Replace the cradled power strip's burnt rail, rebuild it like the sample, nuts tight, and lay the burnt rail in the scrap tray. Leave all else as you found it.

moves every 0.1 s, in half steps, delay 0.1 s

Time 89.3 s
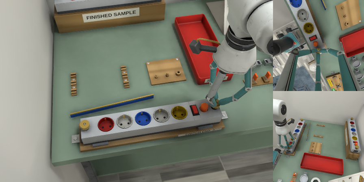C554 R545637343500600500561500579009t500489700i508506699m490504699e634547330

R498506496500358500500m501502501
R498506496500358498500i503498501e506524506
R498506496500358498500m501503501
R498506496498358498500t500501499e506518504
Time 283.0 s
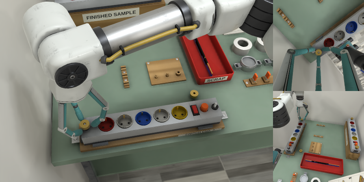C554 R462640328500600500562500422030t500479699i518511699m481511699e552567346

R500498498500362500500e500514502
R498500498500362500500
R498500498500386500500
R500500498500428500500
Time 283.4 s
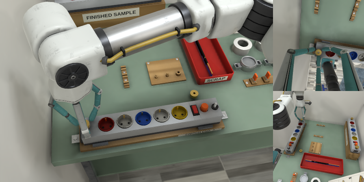C554 R462641328500600500600500491030t500479699i518511699m481511699e552570346

R500498498
hold
hold
hold
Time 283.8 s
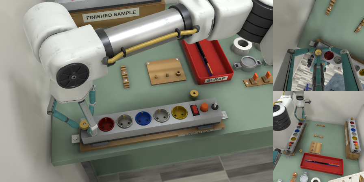C554 R462641328500600500599500513030t500479699i518511699m481511699e552571346

R498498498500498500500t500502500i499499500m502499500
Rt500508500i494496500m507496500
Rt500501500i499499500m502499500
R498498496502508500500t500505498i493496498m507496497
R498498496502548500500t500509497i489493496m512493495e498492498
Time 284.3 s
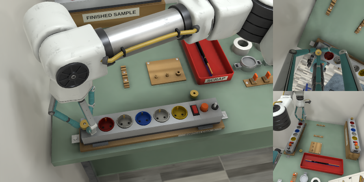C554 R462640329500600500599500514023t500482699i515509699m485509700e552571346

R498498496500590500500t500510497i488493496m512493496
R498498498500622500500m511492496e500484498
R500498498500634500500i488494496
R500498498500638500500t500505499i491496498m506492498
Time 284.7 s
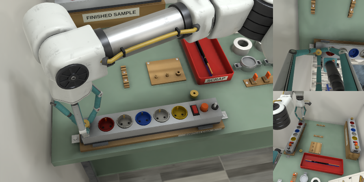C554 R462641328500600500589500454018t500485698i514507698m488509698e552569346

R500498496500638500500e500484498
R498498498500640500500i491497497
R498498498500640500500m507494497
R498498498500640500500e500480496
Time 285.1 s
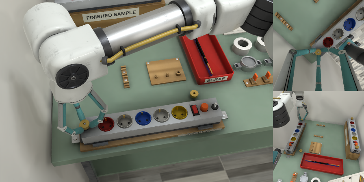C554 R462641328500600500538500407019t500484699i513508699m487508699e552566345

R498498498500638500500
R498498498500638500500
R498500498500640500500e500480496
R500498498500640500500
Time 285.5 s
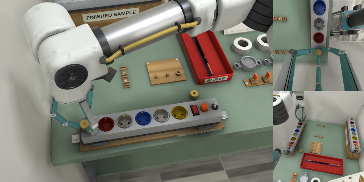C554 R462641328500600500449500414019t500484699i514508699m487508699e552562345

R500498498500640500500
R500498498500640500500e500476494
R500498498500640500500
R500498496500638500500
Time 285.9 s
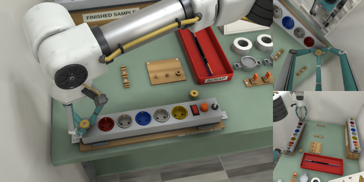C554 R462641328500600500405500468019t500484699i513508699m487509699e552559344

R500498496500638500500t500507498i490495497m509491497e498476492
R500498498500638500500
R500498498500640500500m509491496e493470488
R500500498500640500500
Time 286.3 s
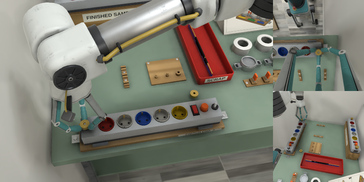C554 R462641328500600500412500547019t500485699i513508699m486508699e552555342

R500500498500640500500t500508497m510491495e495464486
R500498498500640500500m509492496
R498498498500640500500
R498498498500640500500e493464482
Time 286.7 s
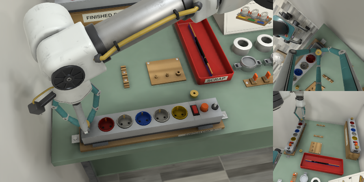C554 R462641328500600500484500599018t500484698i513508699m487508699e551547340

R498498498502638500500
R498498496502638500500
R500498496502632500500i489495496m510491496e489462477
R500498498500594500500i489494496
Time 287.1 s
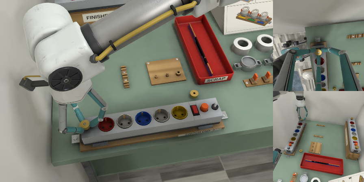C554 R462641328500600500553500585018t500485698i513508699m487508699e549542337

R500498498500550500500t500509498
R498498498500518500500m511491496
hold
hold
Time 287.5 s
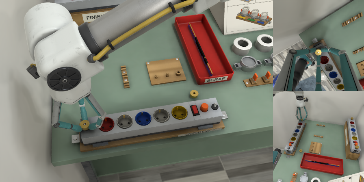C554 R462641328500600500576500564018t500484699i513508699m487508699e549538335

hold
Rt500504499i494497498m506495498
R500498498500498500500t500499500i500499500m501500500
Ri501500500m499500500
R500498498500494500500t500498500i501501500m499501500
R498500496500456500500t500498500i502501500m498501500
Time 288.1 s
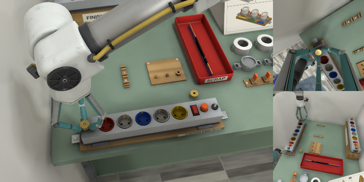C554 R462641328500600500576500565021t500483699i514508699m485509699e549539335

R498500496500412500500t500498500i502502500m498501500e507530518
R498500498500378500500t500498500i502501500m498501500
R498498498500364500500m498501500
R500498498500360500500t500499500i502501500m498501500e509542522
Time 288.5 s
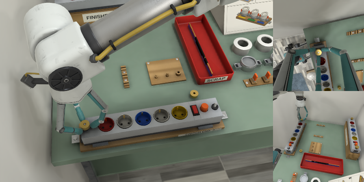C554 R462641328500600500544500590026t500480699i516510699m483510699e550542337

R500498498500360500500t500499500
R500498498500358500500t500499500
R500498498500358500500e505538516
R498500498500358500500t500499500
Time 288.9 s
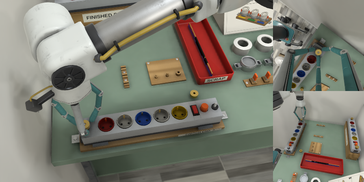C554 R462641328500600500465500594030t500479699i518511699m482511700e551549340

R498498498500360500500
R498498496500360500500e501532510
R500498498500360500500
R500498498502358500500
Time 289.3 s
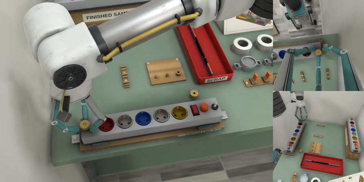C554 R462641328500600500407500537030t500478699i518511699m482511700e552555343

R500500496502358500500e500528508
R498500498502358500500
R498498496500358498500
R498498498500360498500e498522504
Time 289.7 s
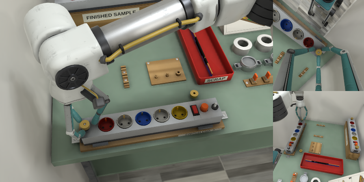C554 R462641328500600500410500456030t500478699i518511699m482511700e552560344

R498498498500360500500
R500498496500358500500
R500500498500358500500e500522504
R498498498500358500500
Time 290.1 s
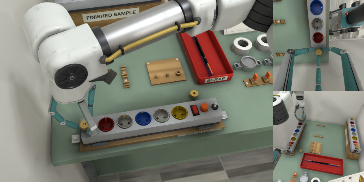C554 R462641328500600500481500402030t500478699i518511699m482511700e552565345

R498498498502360500500
R500498496502360500500
R500500496500366500500e498514502
R500498498500404500500
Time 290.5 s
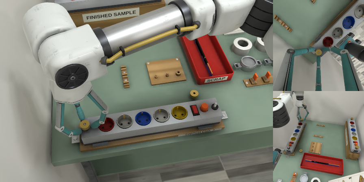C554 R462641328500600500551500414030t500478699i518511699m482511700e552567346

R498498498500448500500
hold
hold
hold
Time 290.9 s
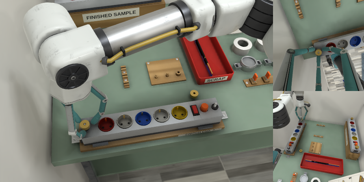C554 R462641328500600500582500443030t500478699i518511699m482511700e552568346

hold
Rt500505500i496497500m504497500
R500498498500498500500t500510500i492495500
Rt500509500m504497500
R500498498500508500500t500499500i501500500m505498500
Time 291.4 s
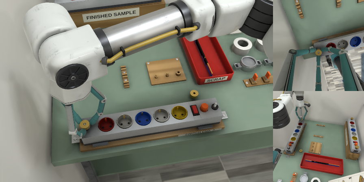C554 R462641328500600500582500443021t500484700i514508700m485509700e552568346

R500498496500544500500t500502499i497498499m504498499
R498498496500582500500t500507498i491495497m509495497
R498498498502610500500t500510497i488495496m509494496
R498498498500622500500e496484496
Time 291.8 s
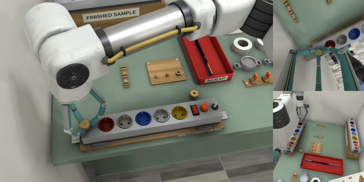C554 R462641328500600500563500422019t500485699i515507700m486509700e552568346

R498498496500626500500t500507497m508493496
R498498496500626500500t500507498
R500498496500626500500e496484496
R498498498500626500500
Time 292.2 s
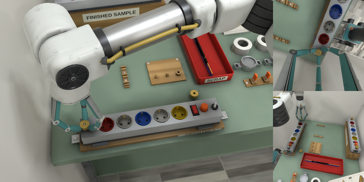C554 R462641328500600500495500400018t500485699i514507699m486508699e552565345

R498498498500626500500
R498498498500626500500e500482496
R498498498500628500500i488497496m508492496
R498498498500628500500t500509497i486496495m510491496e500474494
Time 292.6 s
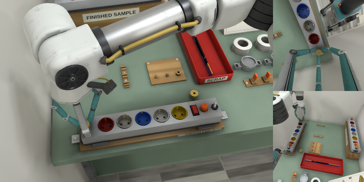C554 R462641328500600500429500430018t500485699i514507699m486508699e552562345

R498498498500628500500t500508497i488497496m509492496
R498498498500626500500t500508498i490497497m509494497
R498498498500626500500t500507498e500478494
R500498498500626500500
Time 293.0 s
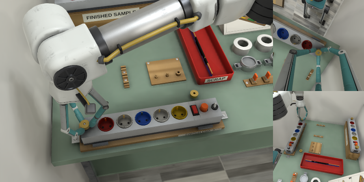C554 R462641328500600500400500497018t500485699i513507699m486508699e552558343

R500498498500626500500
R500498498500620500500e498478492
R500498498500586500500i488498497m508491497
hold
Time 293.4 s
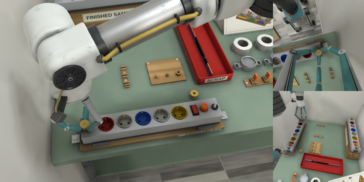C554 R462641328500600500422500563019t500485699i515506699m487510699e551554342

R500498498500518500500t500508498i485499496m507488496
Rt500509497i483498495m509487495
Rt500510497i482498495m510486495
Ri482497494
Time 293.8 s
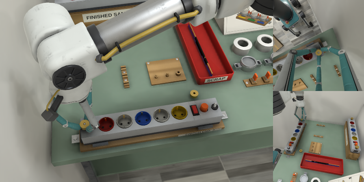C554 R462641328500600500431500573018t500485699i514507699m487510699e551552342

R500498498502520500500m509485495
R500498498502558500500
R500498496500570500500e496482492
R500498498500554500500
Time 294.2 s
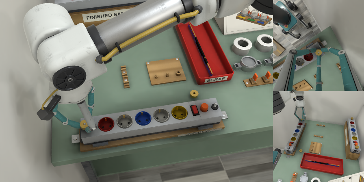C554 R462641328500600500445500584018t500485699i513508699m487509699e551552341

Ri486494495
hold
hold
hold
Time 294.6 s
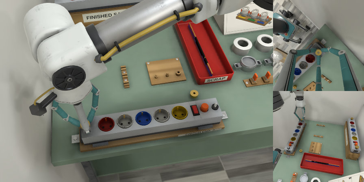C554 R462641328500600500460500592018t500485699i513508699m487509699e551549341

R498498496500538500500
R498498496500570500500m509485495
R498498496500568500500
hold
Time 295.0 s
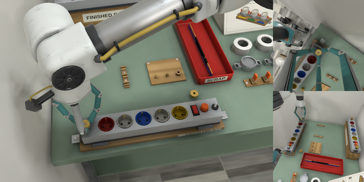C554 R462641328500600500483500598018t500485699i513508699m487509699e551549340

R500498498500516500500
hold
hold
hold
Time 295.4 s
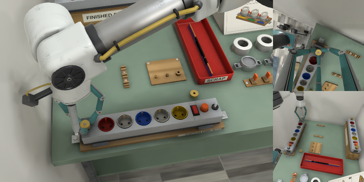C554 R462641328500600500494500600018t500485699i513508699m487509699e551548340

R498498496502540500500
R498498496502572500500e495478488
R498498496500568500500
R498498496500540500500
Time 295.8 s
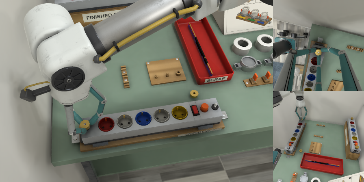C554 R462641328500600500522500598018t500485699i513507699m488509699e550545338

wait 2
Rt501510497m510494496
hold
Rt500505498i491497497m505497498
R498498500500498500500t500499500i500499500m500499500
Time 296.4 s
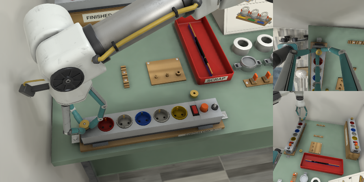C554 R462641328500600500528500596017t500486699i515507699m486503699e550544338

Ri501500500m499500500
R498498500500500500500t500498500i501501500m499500500
R500498498500502500500t500498500i501502500m498501500
R500496498t500498500i502502500m498501500
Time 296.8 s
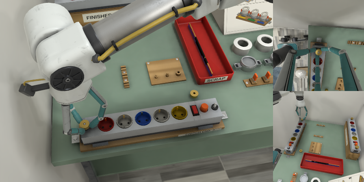C554 R462641328500600500528500596022t500483699i516508700m483504699e550545338

R500488498t500494500i505503500m495505500
R500476496i504503500m496506500
R498466496t500496500
R498464496m500503500
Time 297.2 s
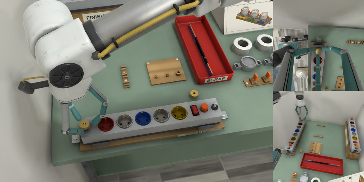C554 R462639328500600500528500596034t500477699i521511700m479509699e551544338

R510468503500494500500
R533476514500480500500
R564484527500462500500e565498521
R592492539500446500500e592502527
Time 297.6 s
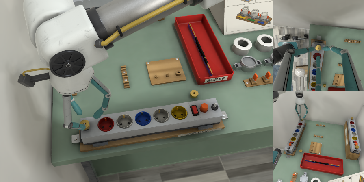C554 R465634330500600500522500598035t500477699i521511700m479511699e553542338

R611498546500436500500
R619502550500432498500
R621506552500430498500
R619504552500430498500
